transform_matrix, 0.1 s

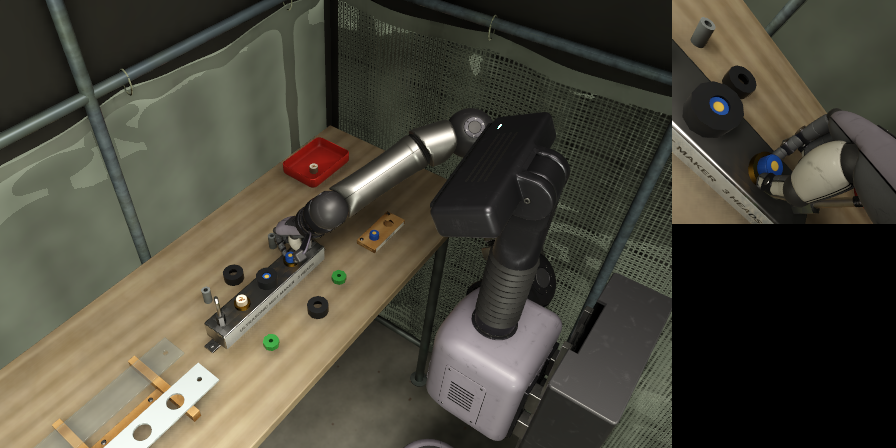R 498 -21 62, 0 0 -100, 100 0 0, 9, tips 13 24 105, 13 54 106, 5 37 53, -8 36 47. Base. Camera -94 566 977, 44 -55 -71, -79 -62 -1
matrix: 0.004 1.000 0.001 0.498 1.000 -0.004 -0.001 -0.021 -0.001 0.001 -1.000 0.062; gripper: 0.009; thumb: 0.013 0.024 0.105; index: 0.013 0.054 0.106; middle: 0.005 0.037 0.053; ring: -0.008 0.036 0.047
base: 0.000 0.000 0.000

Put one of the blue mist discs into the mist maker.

matrix: 0.005 1.000 0.001 0.498 1.000 -0.005 -0.001 -0.021 -0.001 0.001 -1.000 0.063; gripper: 0.013; thumb: 0.013 0.021 0.105; index: 0.013 0.057 0.106; middle: 0.005 0.037 0.054; ring: -0.008 0.035 0.048
